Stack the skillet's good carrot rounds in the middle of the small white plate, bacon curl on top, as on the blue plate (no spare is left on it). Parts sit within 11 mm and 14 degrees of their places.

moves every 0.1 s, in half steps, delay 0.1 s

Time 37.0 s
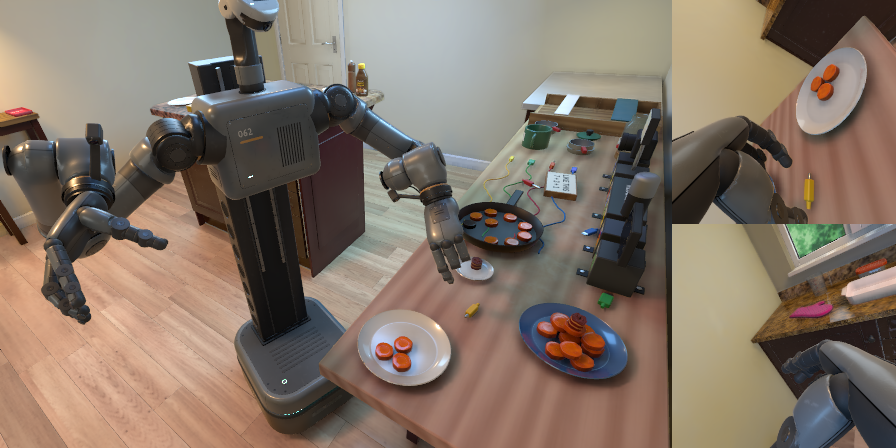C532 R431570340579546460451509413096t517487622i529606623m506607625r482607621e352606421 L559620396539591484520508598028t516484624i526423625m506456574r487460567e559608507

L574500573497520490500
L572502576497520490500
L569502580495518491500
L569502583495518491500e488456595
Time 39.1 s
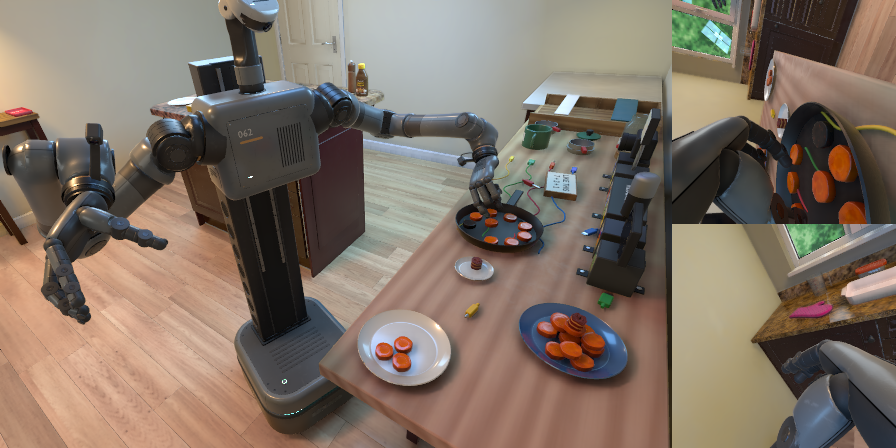C532 R431570340579546460451509413096t517487622i529606623m506607625r482607621e352606421 L603628461541577451566512574028t516484624i526423625m506456574r487460567e540599564

L502518499
L502532499
L502540499
L500532500
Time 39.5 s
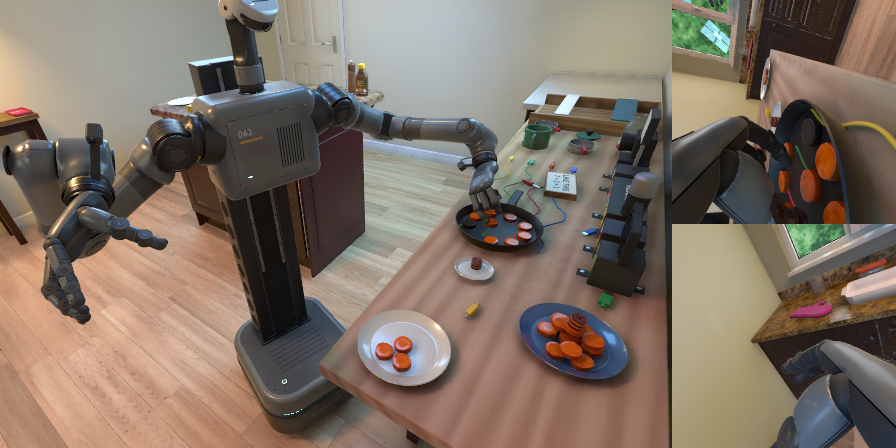C532 R431570340579546460451509413096t517487622i529606623m506607625r482607621e352606421 L603633461541577451566512574028t516484624i526423625m506456574r487460567e540600563

L500520500
L500510500
Lt501500500
hold
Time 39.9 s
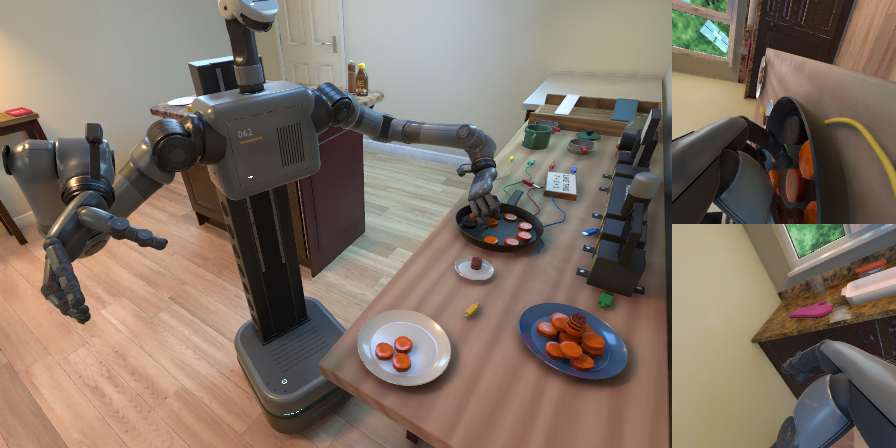C532 R430570340579546460451509413096t517487622i529606623m506607625r482607621e352606421 L603636461541577451566512574028t515484624i526423625m506456574r487460567e539602563

hold
Lt502495500i500504500
Lt501495500
Li499504500
Lt501495500i499504500
Lt501495500i499504500
